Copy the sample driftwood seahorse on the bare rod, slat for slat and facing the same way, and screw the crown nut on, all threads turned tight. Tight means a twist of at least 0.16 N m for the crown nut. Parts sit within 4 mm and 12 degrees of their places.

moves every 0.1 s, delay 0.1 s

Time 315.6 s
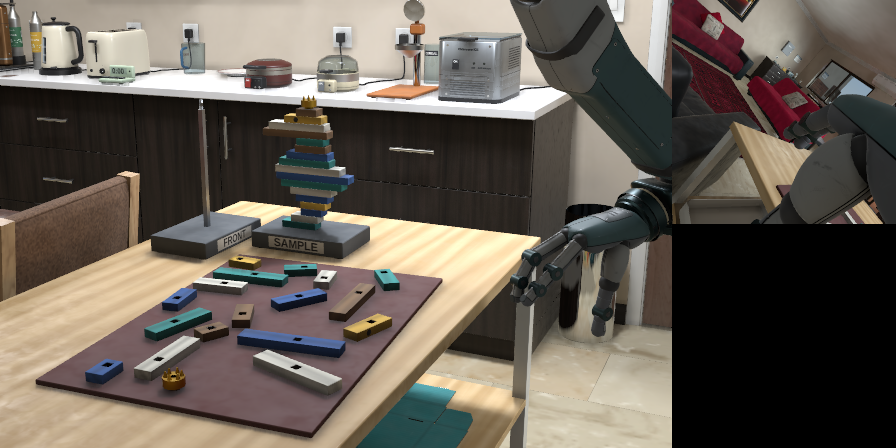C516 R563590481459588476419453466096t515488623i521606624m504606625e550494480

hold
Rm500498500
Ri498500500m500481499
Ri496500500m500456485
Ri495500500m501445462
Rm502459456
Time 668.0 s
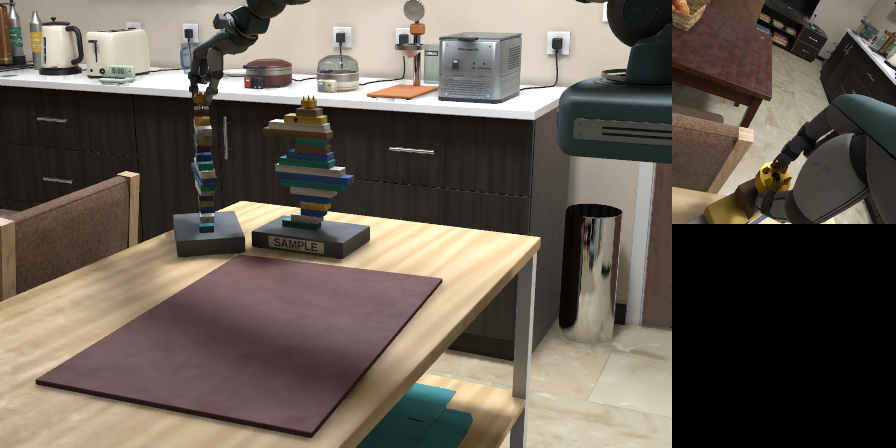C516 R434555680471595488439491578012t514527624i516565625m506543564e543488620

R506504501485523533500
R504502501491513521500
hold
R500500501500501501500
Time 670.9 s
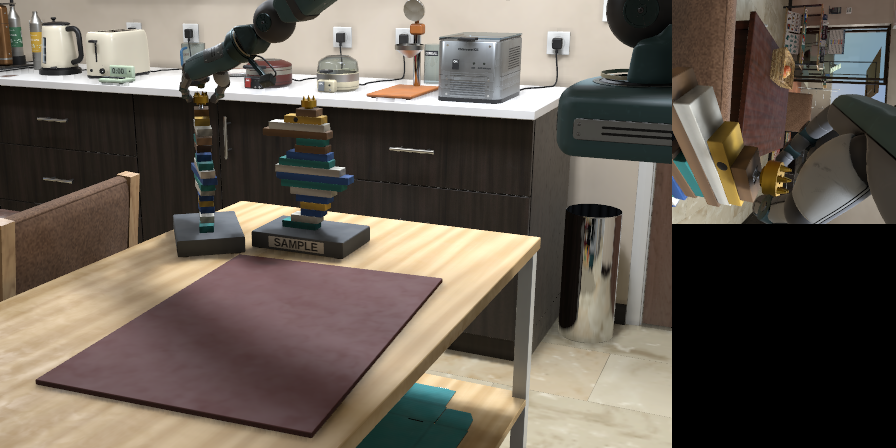C516 R434556679479570568403491479016t515525625i515569626m506543574e543480614

Rt500506500i500498500
Rt500506500
Rt501504499i501494499
Rt501509497i502486496m500500498
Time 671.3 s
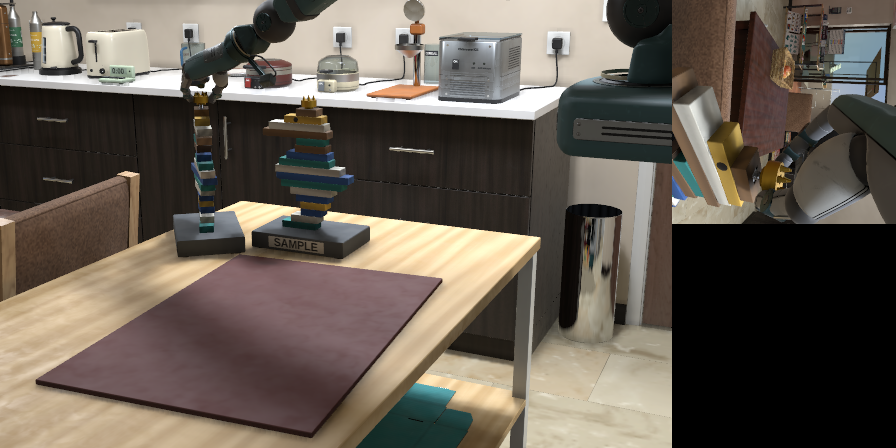C516 R434556679479570568403491479013t515528625i515569626m506543574e543479614

Rt502514495i503481494m500500497
R499499501491505499500t502515495i503481494m500500497
R498497504475515498500i503483495m500500497
R498496505466524499500m500500497
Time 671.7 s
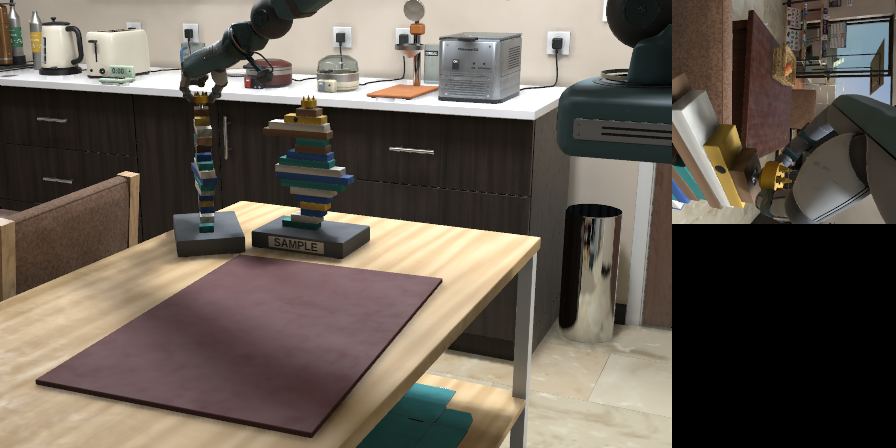C516 R434556679484577561402491485012t515528624i515566625m507543571e543480615

R499497505465529502500m500500497
R500498505467531505500m500500497
R501498505470533509500
R502499504473534513500m500500497
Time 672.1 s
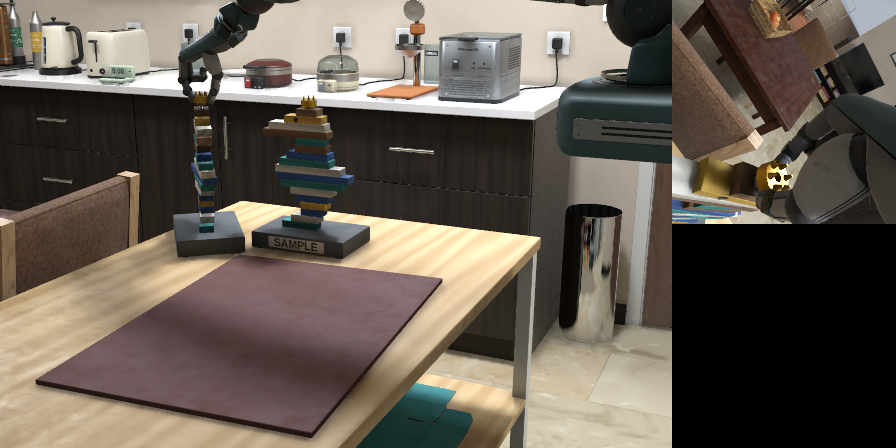C516 R434555680497598518406491534011t515528624i516566625m507543567e540494619

R503500504475534517500
R504500503477534521500
R505501502479533525500i501484495m500501498
R505502501481530530500
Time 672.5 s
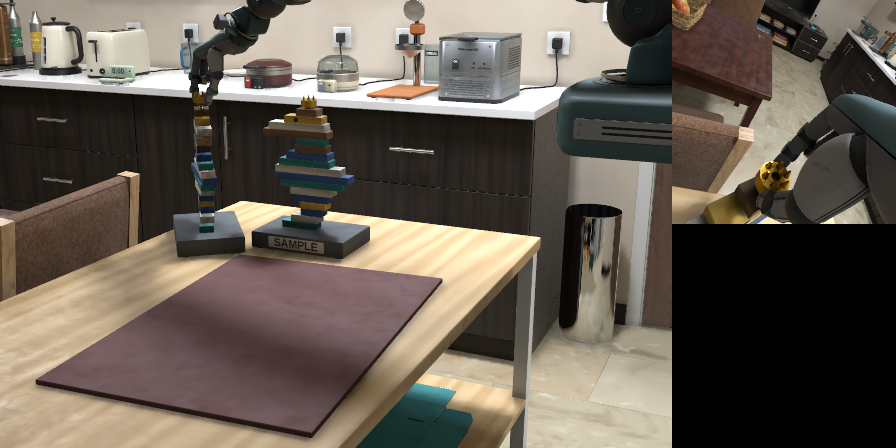C516 R434556680471595488439491578011t514528624i516565625m507543565e542490620

R506503501484526534500
R506503500488518528500t504516496m500501499
R503501500494508514500
hold
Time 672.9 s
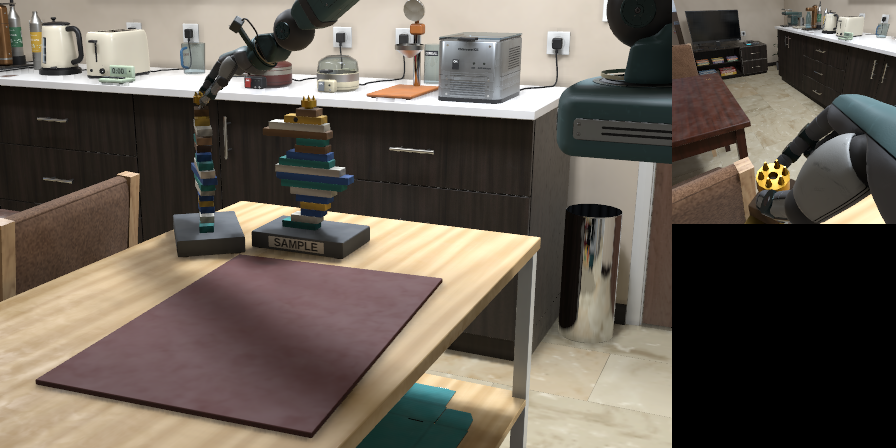C516 R435556680430570486472491596012t515528624i515565625m507545563e546479619

R500499500500500500500
hold
Rt502508498i501492498
R500499501500499499500t500501500i500500501
R498498501504495490500t500498500i500502500
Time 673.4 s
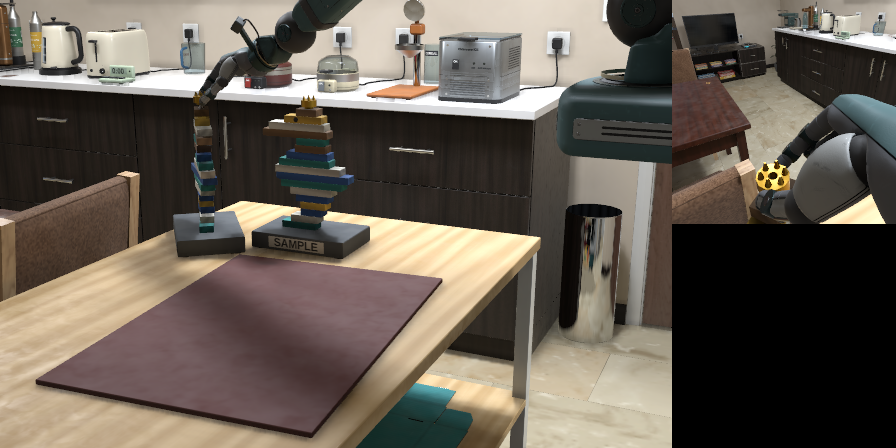C516 R435556680431571486472491596013t515527624i515565625m507545563e546479619

R496497501509486477500t500496500i500504500
R494497500514478470500t500496499i500505499
R495498499518472470500t500497500i500504500
R495498498520469473500m500499502
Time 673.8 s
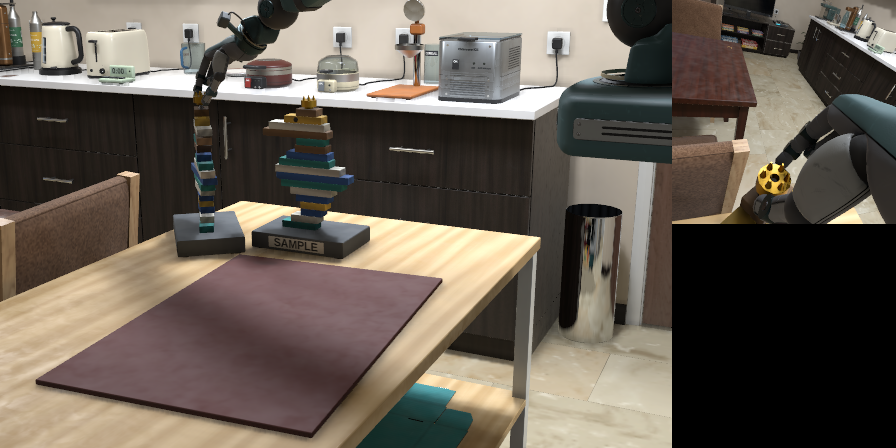C516 R434555680462592487446490584020t514523624i515570625m507545563e544483620

R496499497522467477500m500499506
R497500496524466482500m500498507
R498500495526466486500t501500500m500499507
R499500494529466489500m500500506
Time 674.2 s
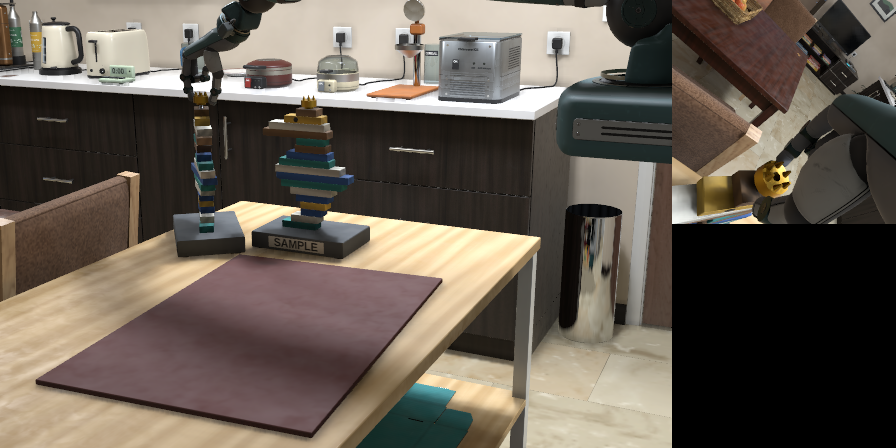C516 R434556680495599511411490544021t514521624i515571625m507543569e540497620

R500501494532467493500m500500502
R501502494534470497500m500500502
R503503494536474500500
R504503496529481502500
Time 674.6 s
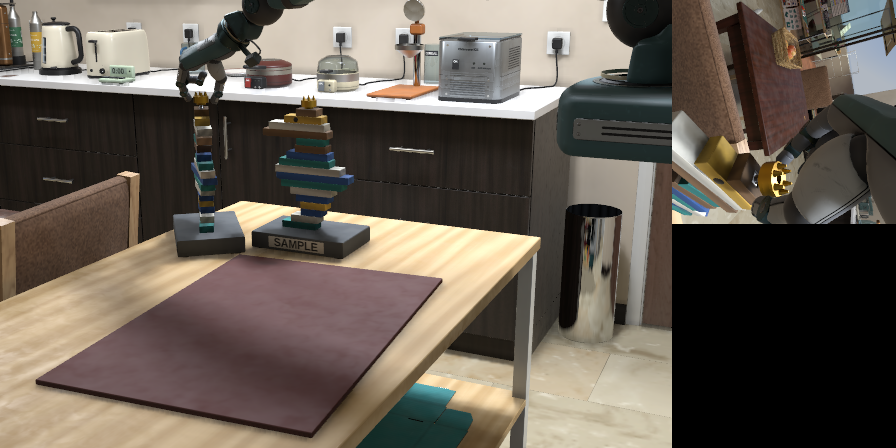C516 R434556679487583554401490493021t515522624i515571625m507543573e541485616

R502502498515492501500m499501501
R500501500504498500500
hold
hold
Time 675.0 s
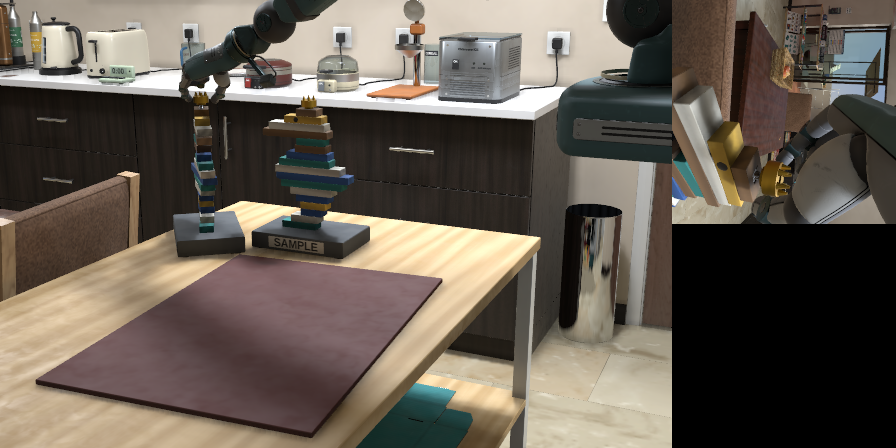C516 R434556679479570568403491479021t515521624i515572626m506544574e543480614

Rt500505500i500494500
hold
Ri500494500
Rt500504500i500499499
Rt500504500
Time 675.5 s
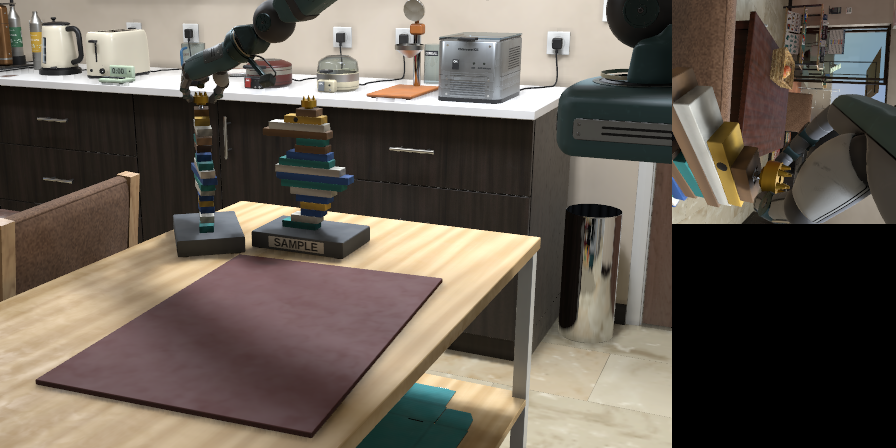C516 R434556679479570568403491479015t515526624i515568626m506544574e543480614

Rt500501500i500495499
Rt500506498i501488498m500500498
Rt501512497i502482496m500500497
R500499502491505499500t501514496i502482495m500500497
R498497504475515498500t502515496i503483495m500500497
R498496506466524499500m500500497
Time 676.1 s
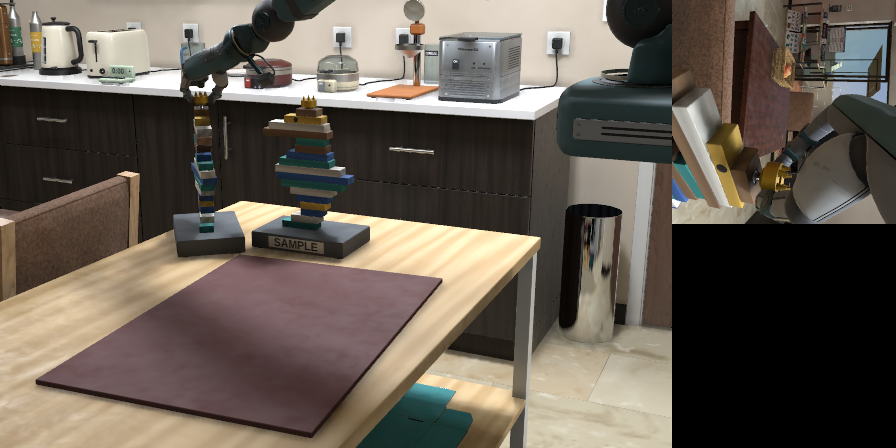C516 R434556679481574565402491482012t515528624i515566625m506544571e542480615

R499497506465529502500m500500497
R500498505467531506500t501515496m500500497
R501499505470533509500
R502499505472534513500m500500497
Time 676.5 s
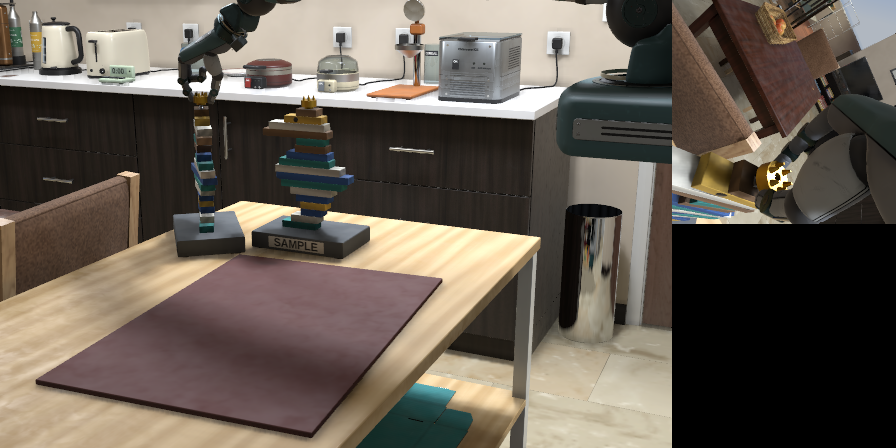C516 R434555680497597524404490527012t515528624i516566626m506544568e540494619

R503500504475534517500
R504501503477534521500t503515496m500500497
R505501502479532525500
R505502502482530529500
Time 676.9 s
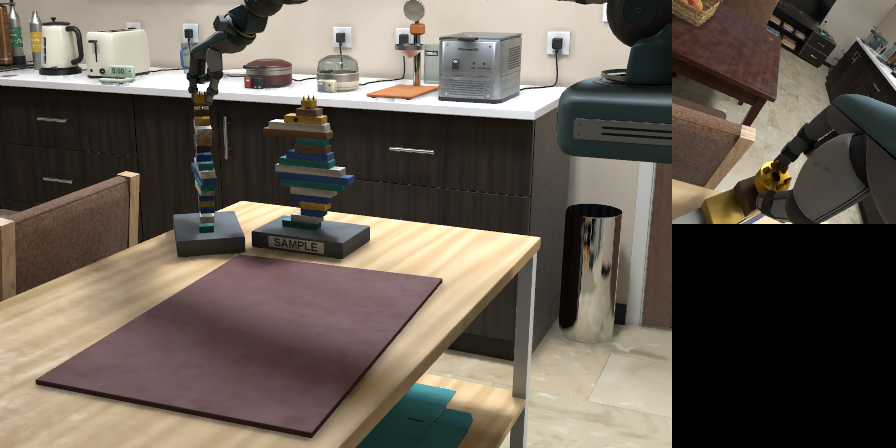C516 R434556680471595488439491579012t514528624i516565625m506544564e543486620

R506504501484526534500t504515496m500501499
R505503500488519528500
R503501500494508514500
hold
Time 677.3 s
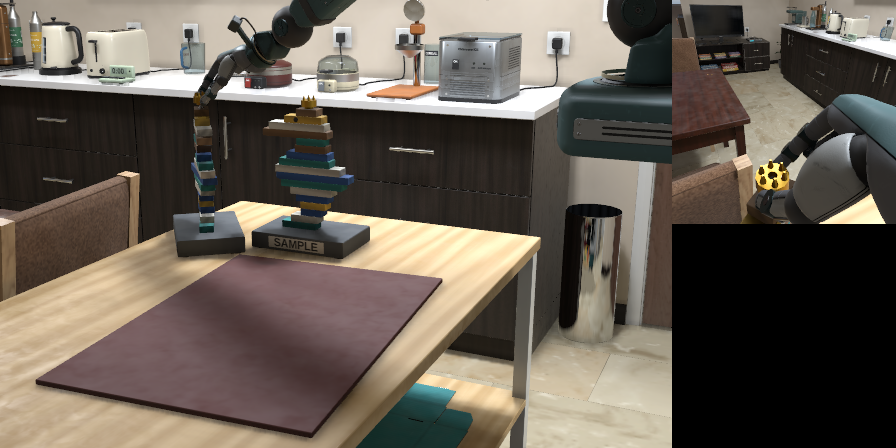C516 R435556680431571486472491596012t515527624i516565625m506545563e546479619

R500499500500500500500
hold
hold
R500499500500500499500t502508498i501492498
R499499500501498496500t500501500i500499500
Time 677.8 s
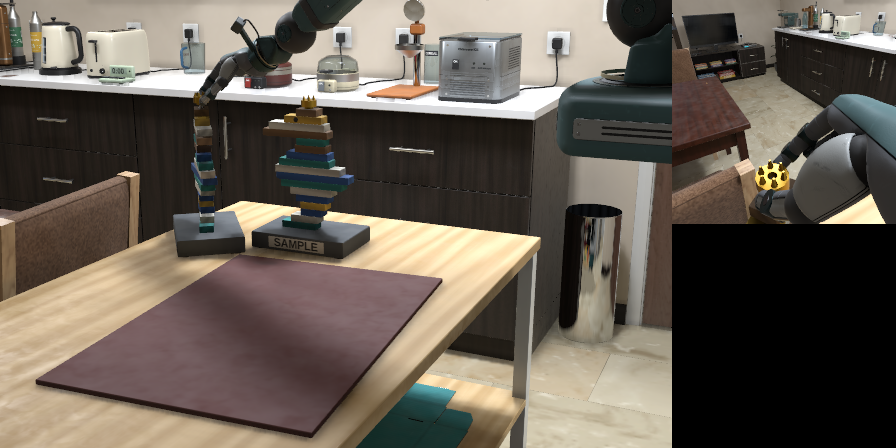C516 R435556680431571486472491596012t515527624i516565625m506545563e546479619

R497498501507490484500t500498500i500502500
R495497501512481473500t500496500i500504500
R494497500516475470500t500495500i500506500m500499503
R495497499519471471500m500499507
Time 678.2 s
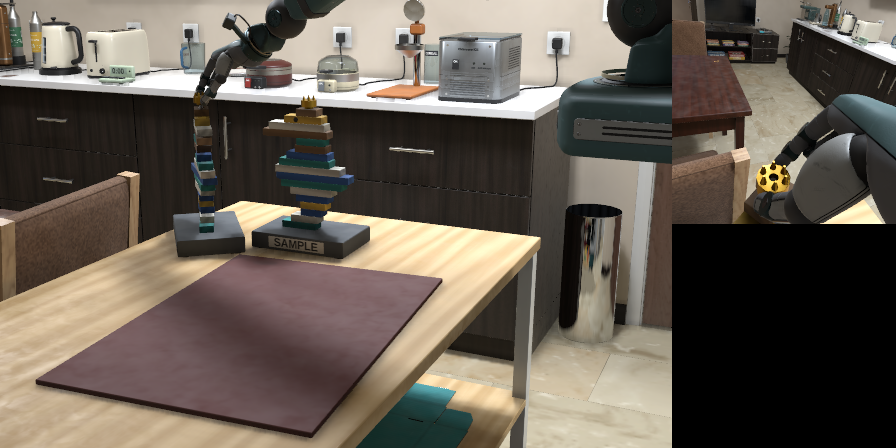C516 R435556680450586485457490590016t515524624i516567626m506545563e545482620

R496498497521468475500t500498500m500498507
R496499496523466479500i499501500m500500507
R497500495525466484500t500501500m500500505
R498501495527466487500m500500502
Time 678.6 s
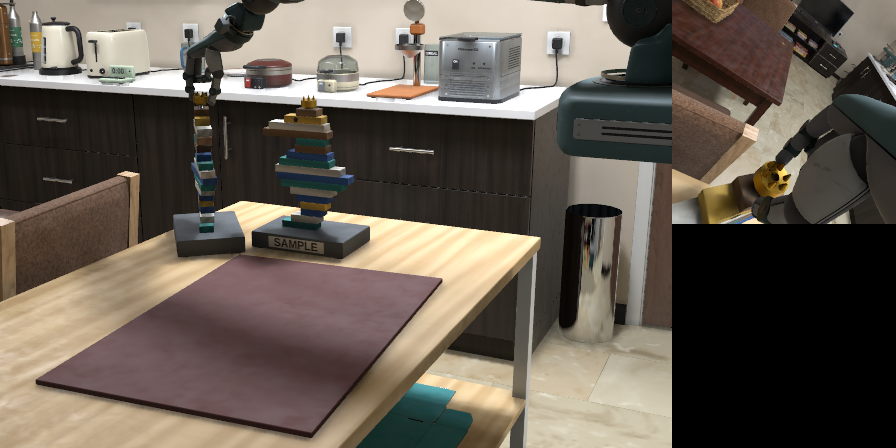C516 R434555680493600506414491550021t515521624i515572626m506543571e540497620

R500500495530467491500m500500502
R501502494533469495500
R502503494536471499500
R503504494535476501500
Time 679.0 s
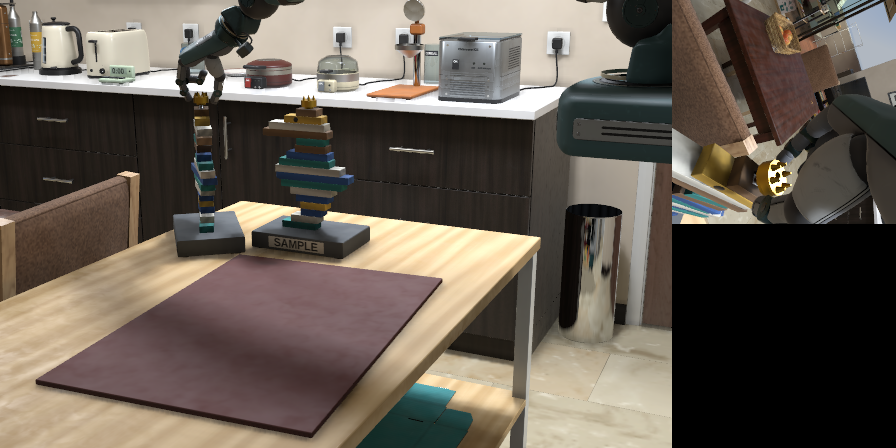C516 R434556680493590543401490505020t515522624i515572626m506543574e541487617

R503502496522487502500
R502500499508496501500
hold
R500500501
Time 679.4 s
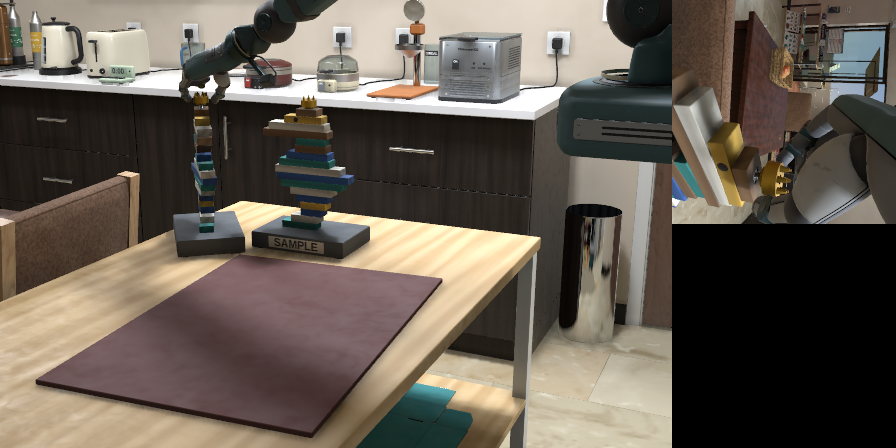C516 R435556679479570568403491479020t515522624i515572626m506543574e543479614

Rt500505500i500494500
hold
Rt500505500i500493500
Rt500504500i500498499
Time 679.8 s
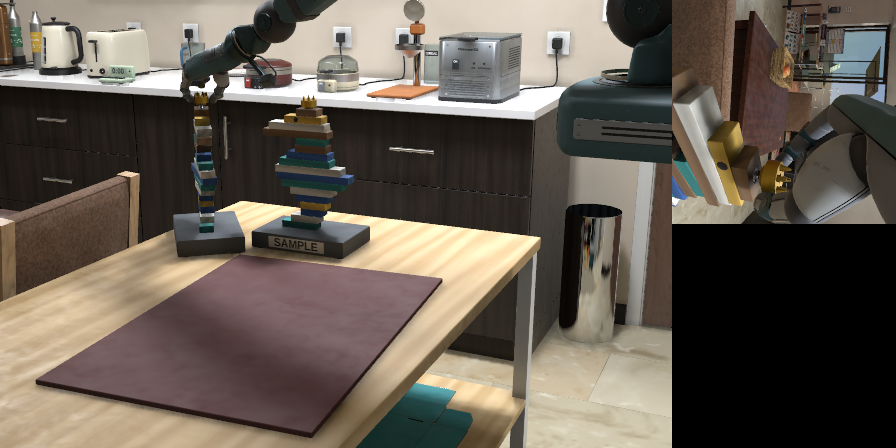C516 R434556679479571568403491479015t515526624i515569626m506543574e543479615

Rt500504500
Rt501503499i501493498
Rt501508497i502486497m500500498
Rt501514496i502481495m500500497
R500500500497501500500i502481495m500500497
R499498502484510498500t501515496i502483495m500500497
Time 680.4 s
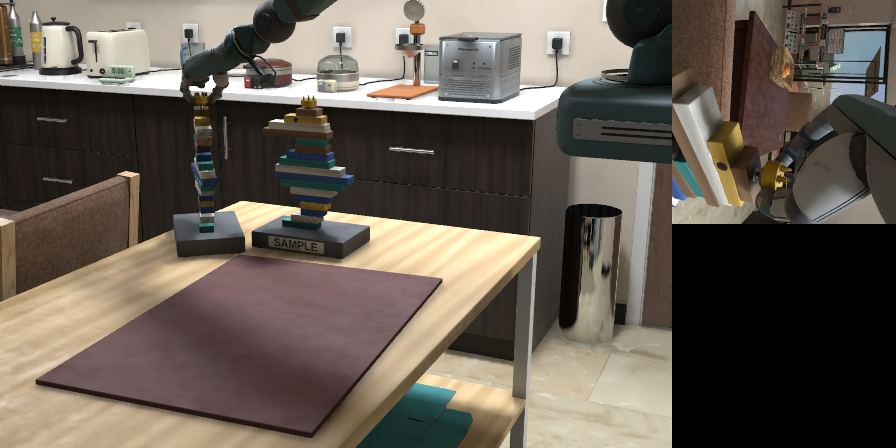C516 R434556679479571568403491479012t515528624i515567625m506543572e543480615

R498496505469520497500t502515496m500500497
R498496506465527500500m500500497
R499497506467530504500m500500497
R500498505469532508500
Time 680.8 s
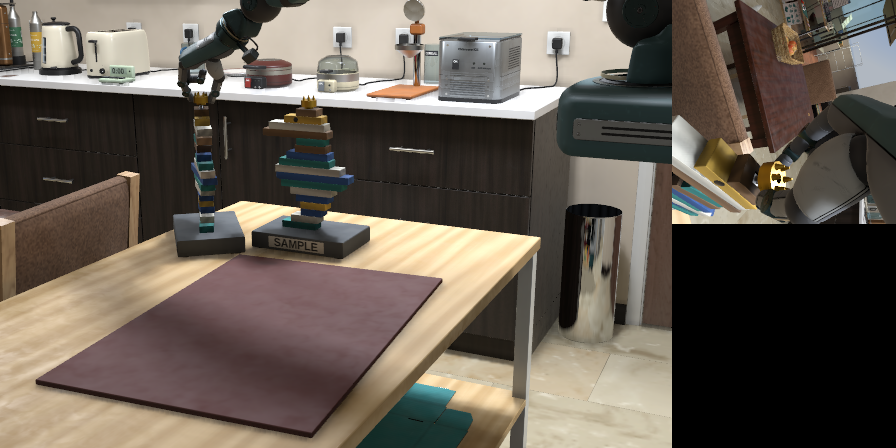C516 R434556680494592540401490508012t515528624i515566625m506543569e541488617

R501499505471534511500m500500497
R503500505474535515500
R504500504476534519500m500500497
R504501503478533523500
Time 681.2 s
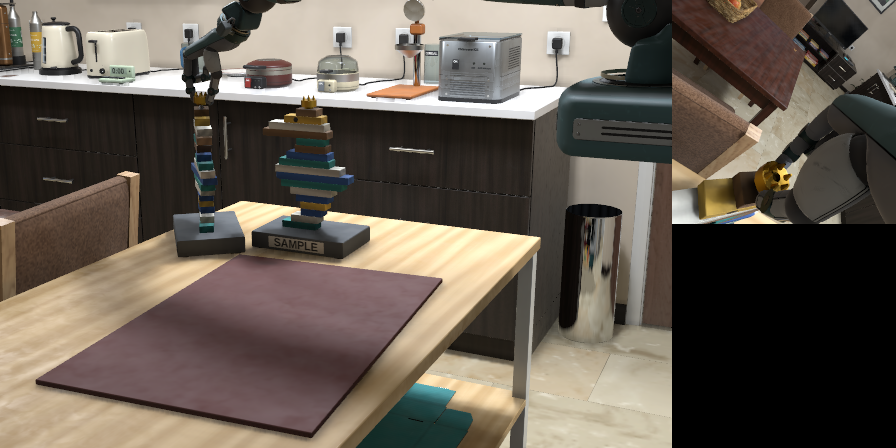C516 R434555680485599496424491564012t515528624i515565625m506543565e542492620

R505502502480531527500
R506503501483528532500m500501499
R506504500486523533500
R504503500491513521500
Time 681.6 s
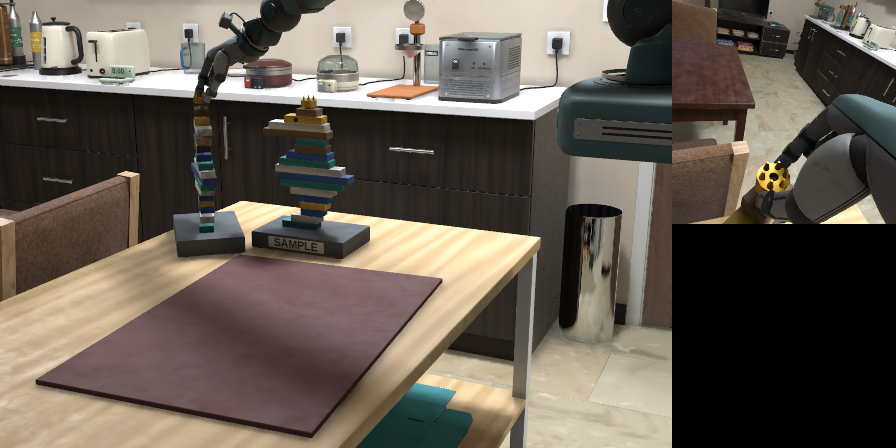C516 R435556680447583485460490591012t514527624i515565625m506544563e545481620

hold
R500500501499501501500
hold
hold
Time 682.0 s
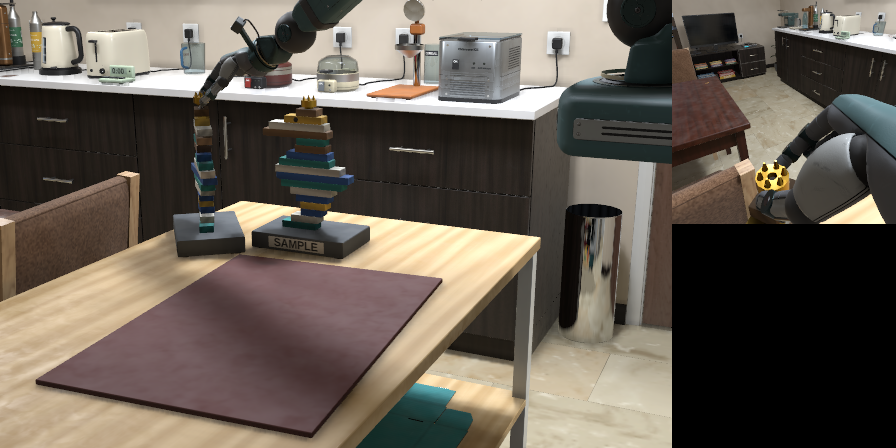C516 R435556680430571486473492596012t514527624i515565625m506544563e546479619

R500500500501499499500t503512497i502489497
R499499500502498496500t501504499i501496499
R496498500506491484500t500499500i500501500
R494497500512481473500t500497500i500503500
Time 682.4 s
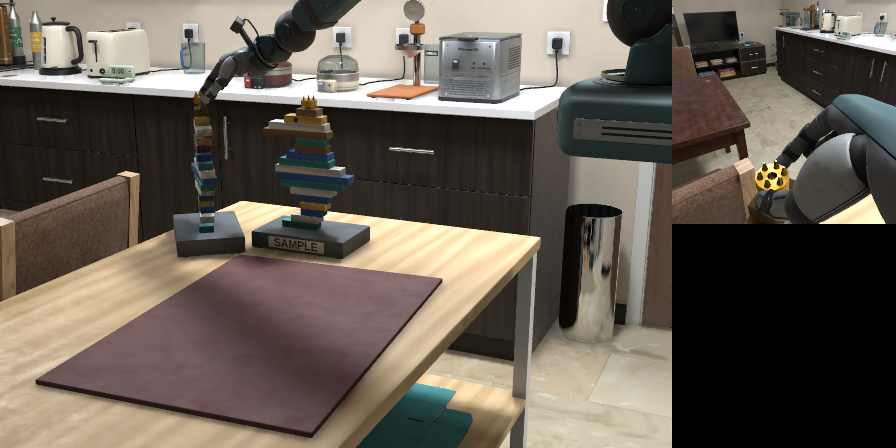C516 R435556680435575486469491595013t515527624i515566625m506544563e545480619

R494498500516474470500t500495500i500505500
R495498499519471471500
R496498497521468476500
R496499496523466479500m500499505
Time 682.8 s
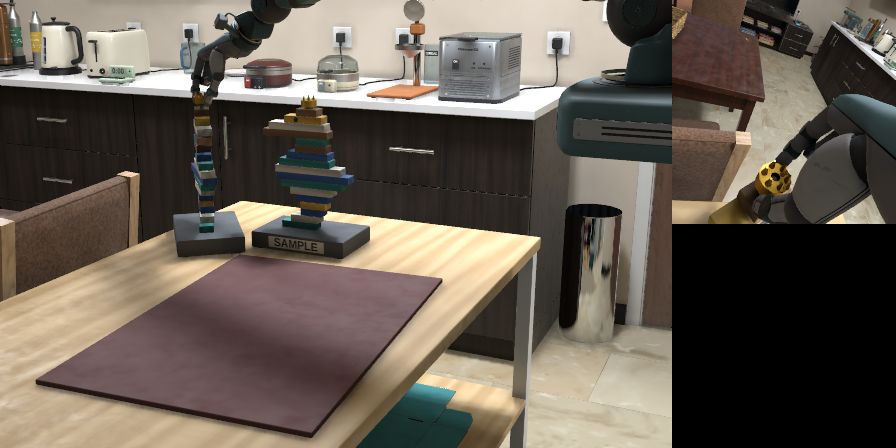C516 R434556680478597492431490572020t515522624i515570625m506544563e541492620

R497499495525466483500i500501500m500499506
R498501495527466487500m500500506
R500500495530467491500m500500506
R501502494533468495500m500500505
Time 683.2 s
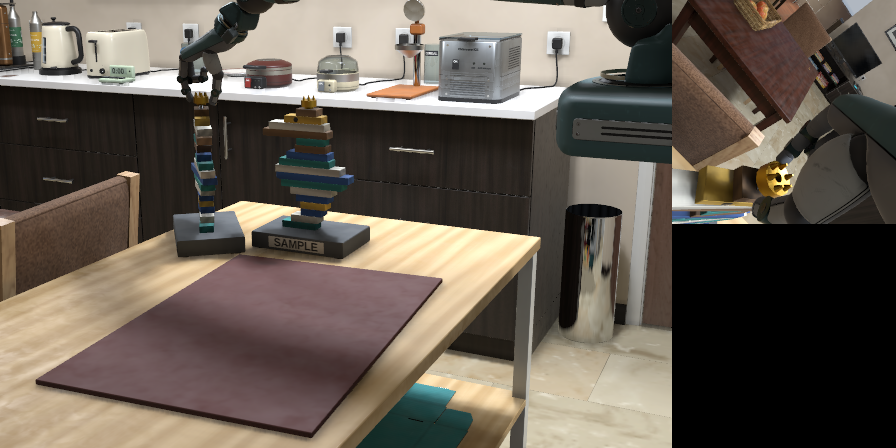C516 R434556680497598521405491531021t515521624i515571625m506543568e540495619

R502503494536471499500m500499503
R503504494535476502500m500500502
R503502497522487502500
R501500499508496501500
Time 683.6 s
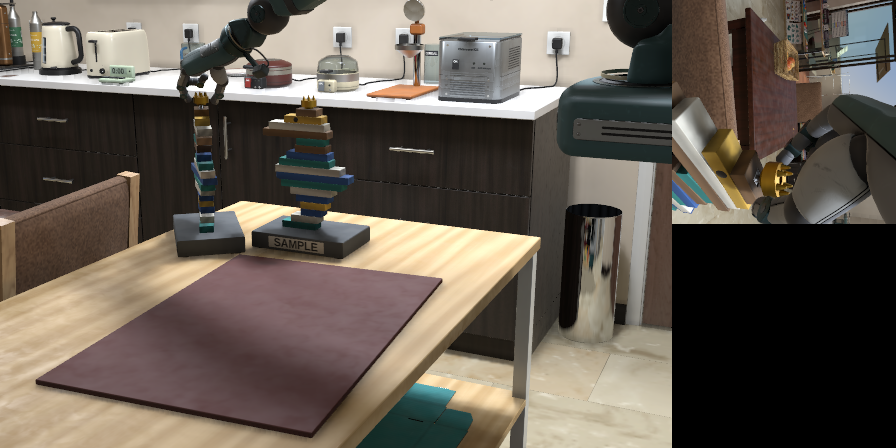C516 R434556679480573566402491481021t515521624i515572625m506543573e543480615

hold
R500500500
Rt501505500i500496500
hold
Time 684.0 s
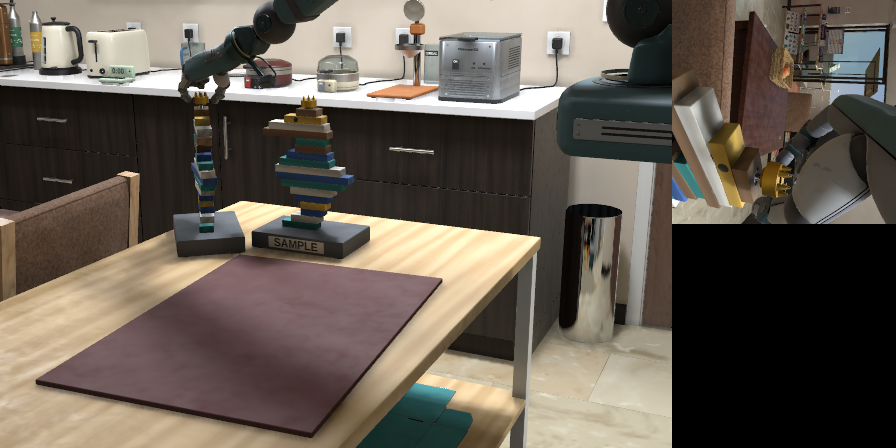C516 R434556679479570568403491479020t515522624i515571625m506543574e543480614

Rt500505500i500496500
Rt500504500i500496500
Rt500504500i500501500
Rt500502499i500497499
Rt501508498i501491498m500500498
Rt501513496i502485496m500500497
R500500501497501499500t501514496i502485496m500500497
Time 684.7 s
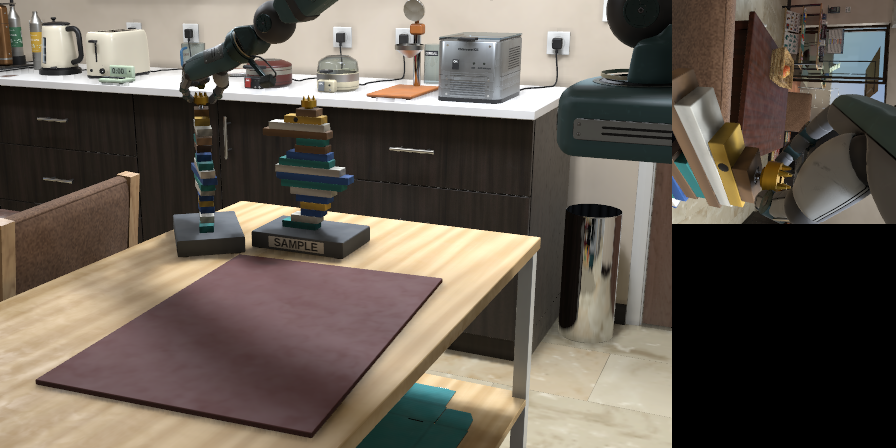C516 R434556679479571568403491479013t515527624i515568625m506543573e543480614

R499498503484510498500t501515496m500500497
R497496505470520498500m500500497
R497496506465526500500m500500497
R498497506466530503500i502486496m500500497
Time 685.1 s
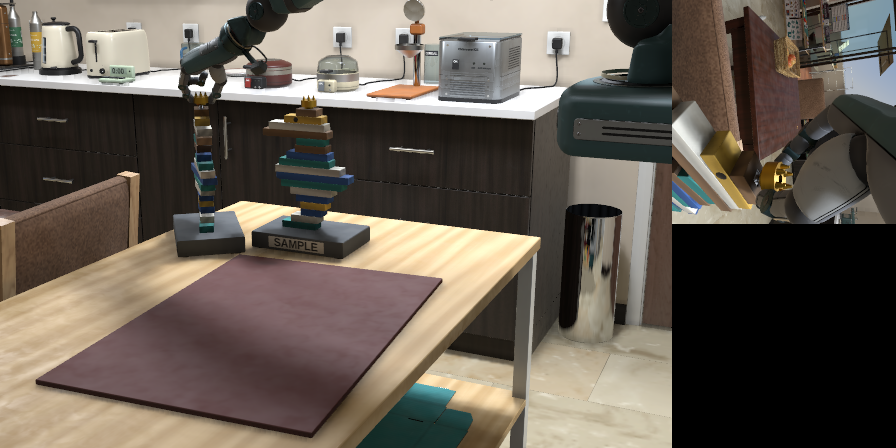C516 R434556679492589546400490501012t515528624i516566625m507543569e541488617

R500498506468533508500
R501499505471534512500t502515496m500500497
R502500505474534515500
R504500504476534519500
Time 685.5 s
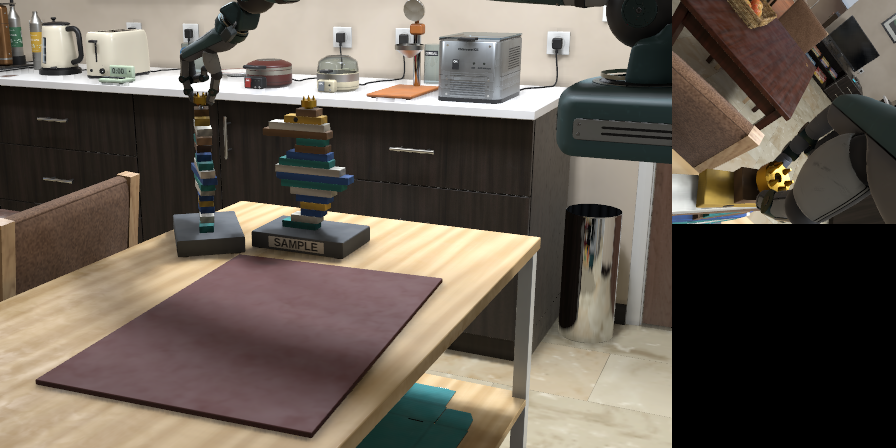C516 R434556680491600504416491553012t514528624i516566625m507543565e541496620

R504501503478533523500t503515496m500501498
R505502502480531527500
R506503501483528532500
R506504501485523533500
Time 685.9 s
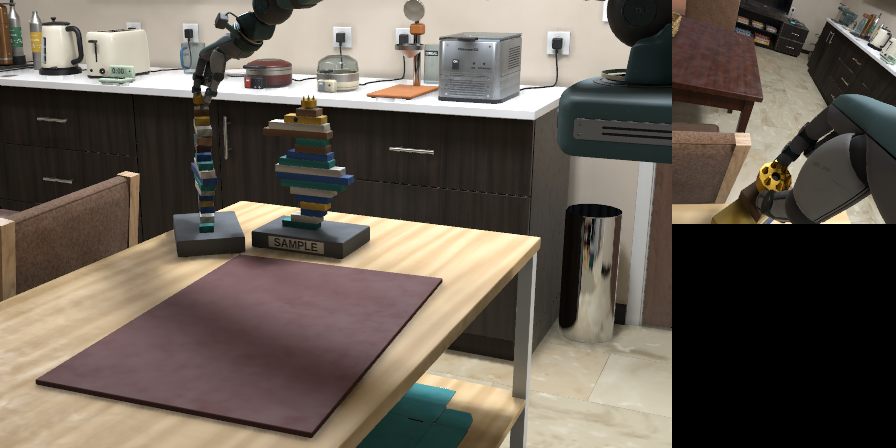C516 R435556680453587485454490588012t514528624i516565625m507544563e545481620

R504502501491513521500
R502501501497504507500
hold
R500500500500500500500
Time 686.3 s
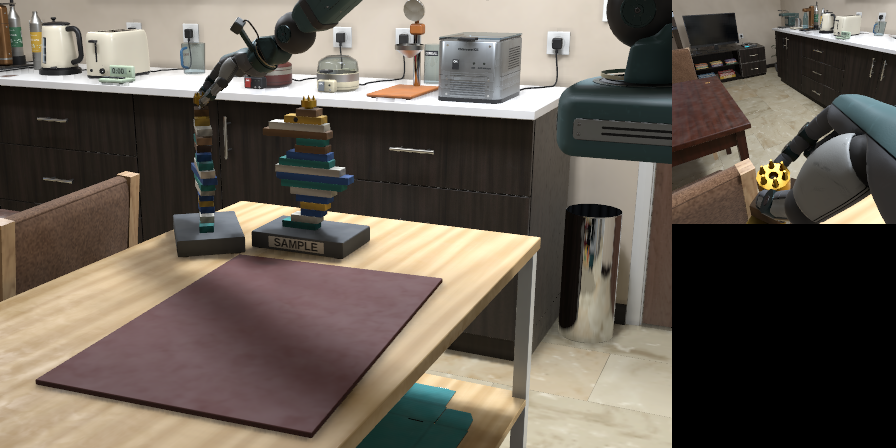C516 R435556680430571486472491596012t515528624i516566625m507544563e546479619

Rt502511497i501490497
R500500501500500499500t501504499i500497499
R499499501501498496500t500499500i500501500
R497498501507490484500t500497500i500503500
R495497501512481473500t500497500i500504500
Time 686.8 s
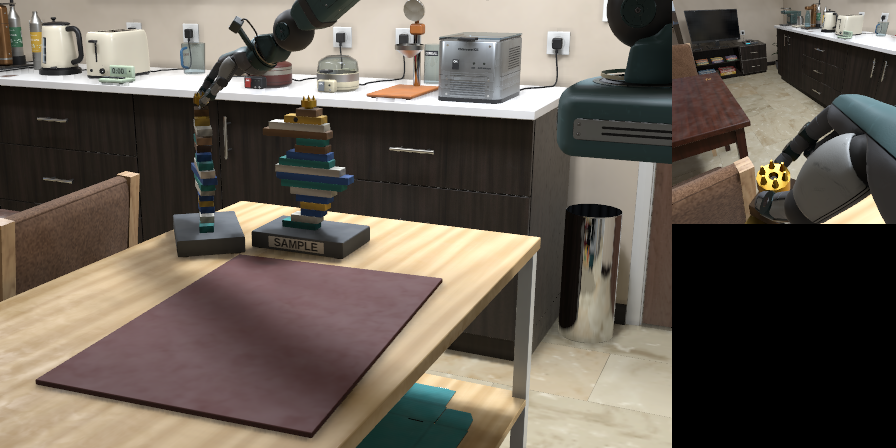C516 R435556680440578486465490593015t515525624i516567625m507544563e545480620

R494497500516475470500i500503500
R495497498518471471500t500499500i500501500
R496498497521468475500
R496499496523466480500
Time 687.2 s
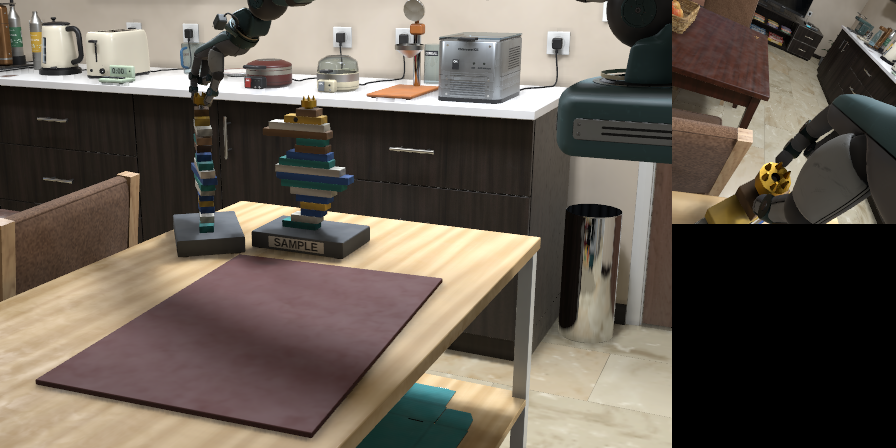C516 R434556680478597492431491572019t515523624i515570625m507544563e542489620

R497500495525466484500t500499500i500501500m500499504
R499500495528466487500m500499507
R500500495530467491500i500502500m500499508
R501502494533469494500m500500506
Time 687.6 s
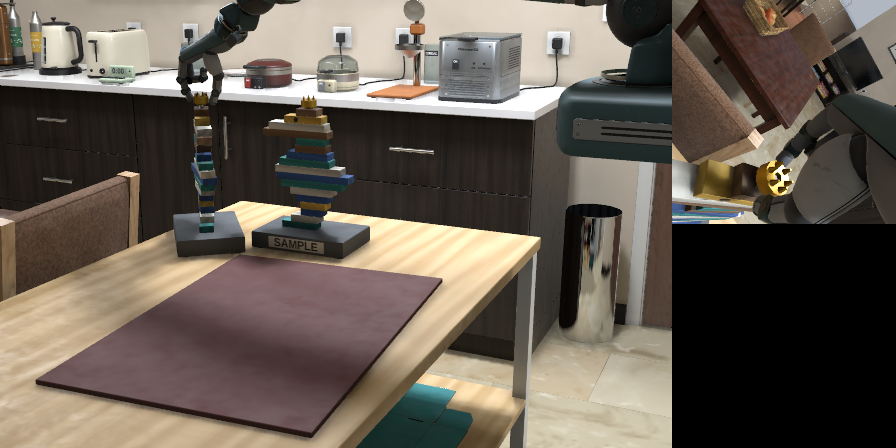C516 R434556680497596526403490524019t515523624i515570625m507543568e540495619

R502504494536471499500m500500504
R503504494535476502500
R503502496522486502500
Rm500500501
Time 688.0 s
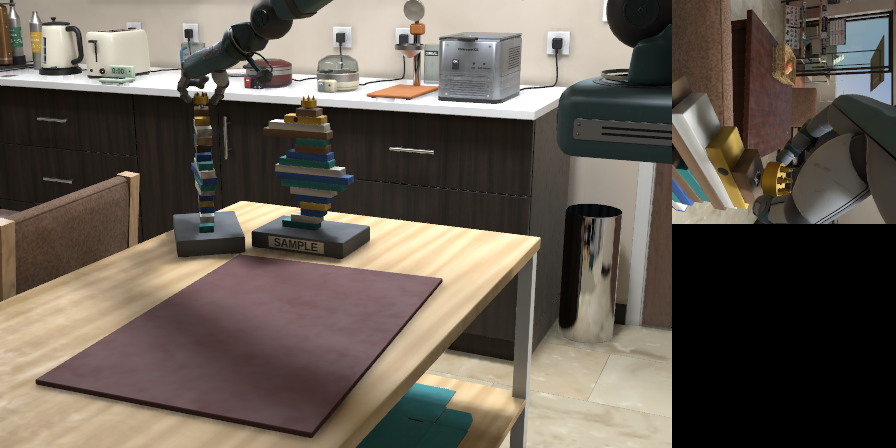C516 R434556679479571567403491479020t515523624i515572625m507543573e543480614

R500500501501499500500
R500500501
hold
Rt501504500i500497500
hold
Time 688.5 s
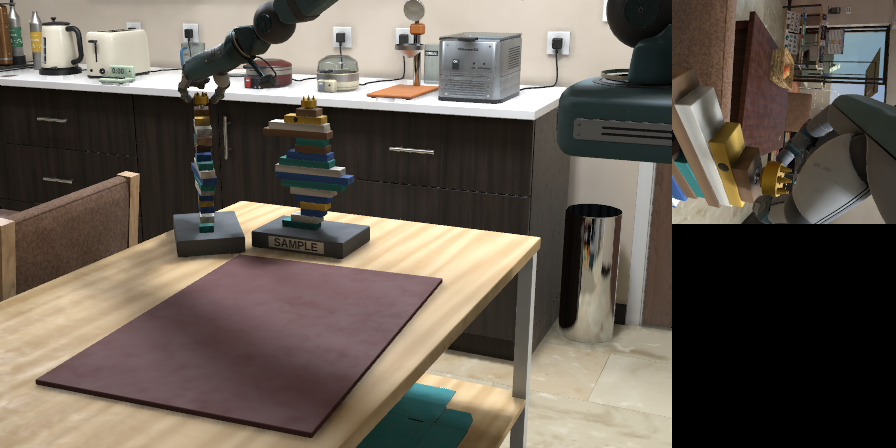C516 R434556679479570568403491479020t515523624i515572625m507543574e543480614

Rt500504500
Rt500503500i500497500
R500500500500500500500t500503500
Rt500499500i499500500
Rt500504499i500497499m500500499
Rt501511497i501491498m500500497
R500500501497502500500t501516496i502486497
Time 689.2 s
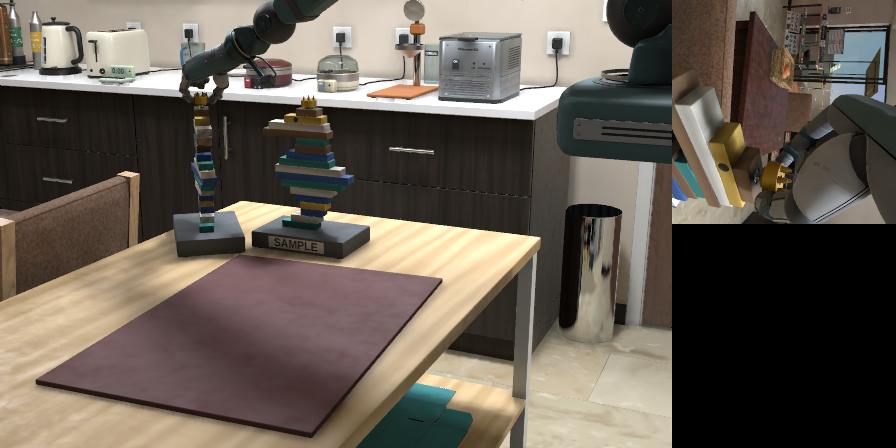C516 R434556679479570568403491479013t515527624i515568625m507543573e543480615

R498498503483510498500i502487497m500500497
R497496505469519497500i502487496m500500497
R497497506465526500500m500500497
R498497506466530504500t502515496m500500497
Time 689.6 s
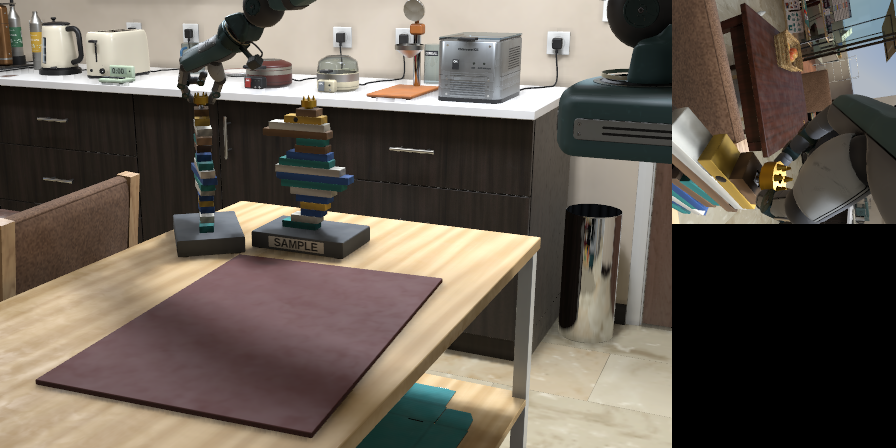C516 R434556680494591540401490508012t515528624i516566624m507543569e541489617

R500498505469533508500i501488497m500500497
R501499505471534511500
R502499505474534515500m500500497
R503500504476534519500
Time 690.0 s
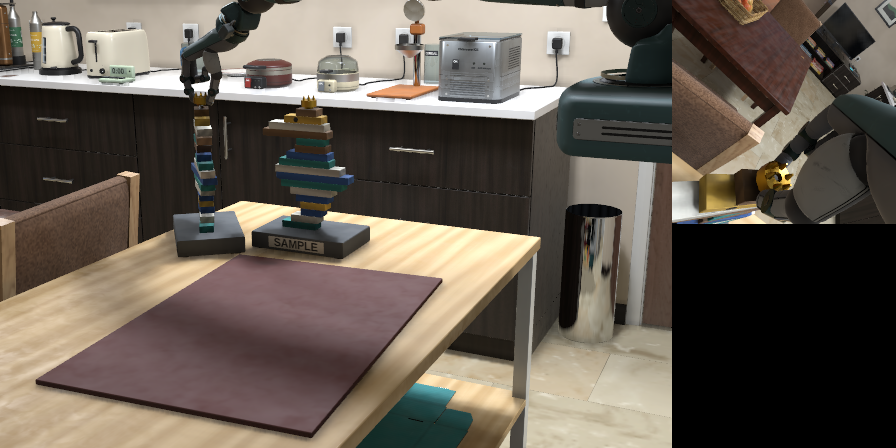C516 R434556680492600504416491553011t514528624i516566625m507543566e540498620

R504501503478533523500
R505502502480531527500m500501498
R506503501483528532500
R506504501485523533500
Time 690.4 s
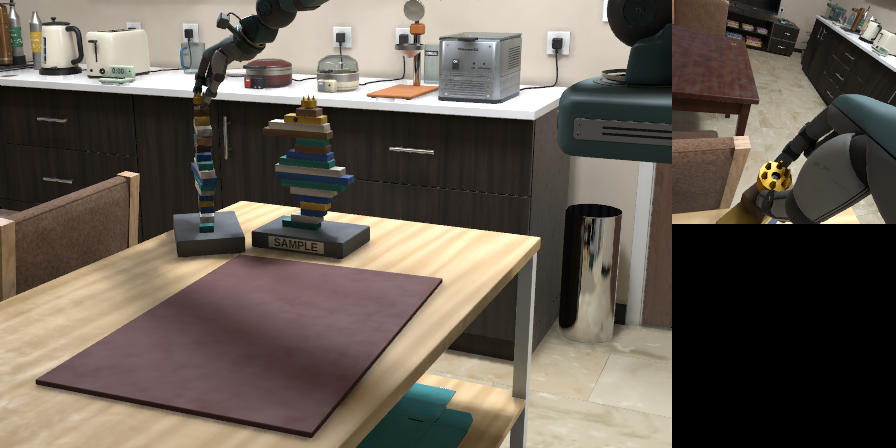C516 R435556680453587485454490588012t514528624i515566625m507544563e544484620

R504503501491514521500
R502501501
R501500501500501501500
R500500501
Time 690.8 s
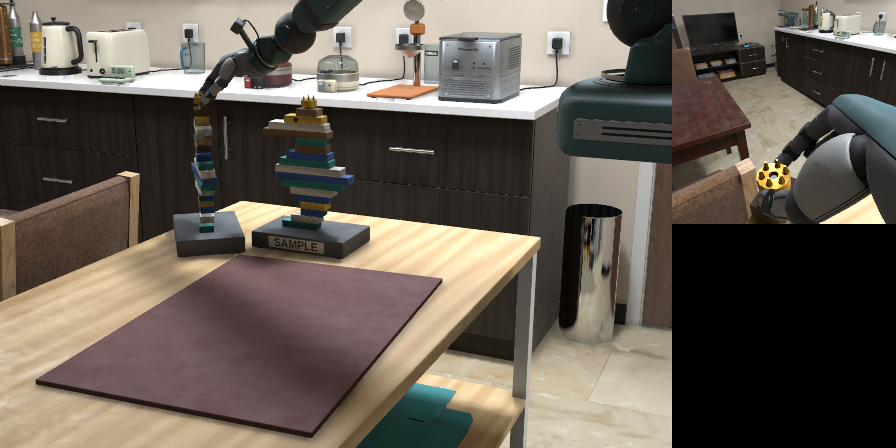C516 R435556680430570486472491596012t514528624i516566625m507544563e546479619

R500500501500500500500t502511497i501491498m500501500
R500500501500500499500t501504499i500497499m500501500
R499499501502498496500t500499500i500501500m500499500
R497498501507490484500t500497500i500503500m500499500
R495497501512481473500t500497500i500504500
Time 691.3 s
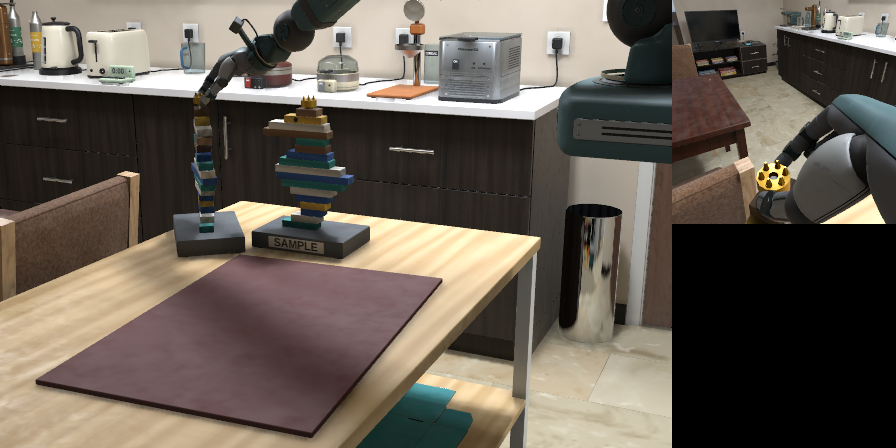C516 R435556680435575486469491595014t514526624i515567625m507544563e546479619

R494497500516475469500i500503500
R494497499518471471500i500501500
R496498497521468476500
R497499496523466480500
